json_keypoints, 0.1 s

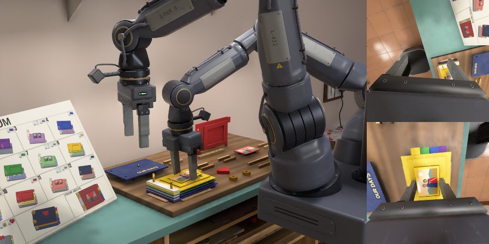R 405 203 65, 0 -9 -100, -100 -1 0, 54. L 321 431 230, 1 0 -100, 94 -34 1, 96. Base. Camera -524 1078 519, 71 -67 -24, -69 -73 -2
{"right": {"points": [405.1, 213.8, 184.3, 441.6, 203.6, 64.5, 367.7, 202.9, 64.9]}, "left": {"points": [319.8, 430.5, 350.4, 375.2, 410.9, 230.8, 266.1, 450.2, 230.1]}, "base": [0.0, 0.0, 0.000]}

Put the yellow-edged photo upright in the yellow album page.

{"right": {"points": [404.4, 214.8, 183.2, 436.0, 204.7, 63.5, 372.1, 204.0, 63.7]}, "left": {"points": [319.9, 430.5, 350.4, 375.2, 410.8, 230.8, 266.2, 450.2, 230.1]}, "base": [0.1, 0.0, 0.000]}
